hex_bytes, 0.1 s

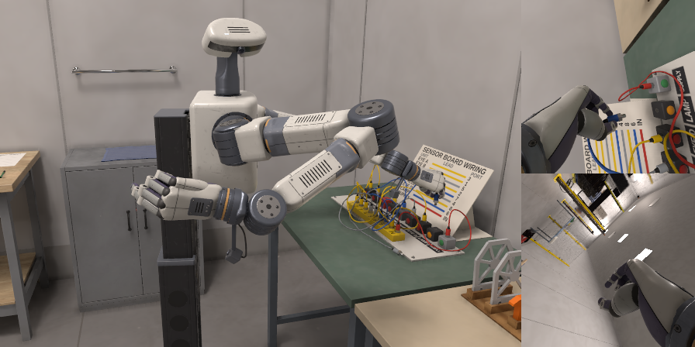R -209 257 774, -80 -25 55, -55 -8 -83, 12, tips 15 28 125, 15 66 125, 6 44 74, -10 40 66, -22 39 59. L 620 526 1490, 47 65 60, -81 6 58, 2, tips 17 -34 124, 16 -59 126, 7 -45 63, -10 -43 56, -22 -42 51. Base. Camera 710, 0 29 96, 100 0 0

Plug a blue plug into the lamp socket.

800800800800800800DEE80080080080080080080080080080080080080080080085880187A7FB7A0866FFF800800800800800800800800800800800800800800800800800800
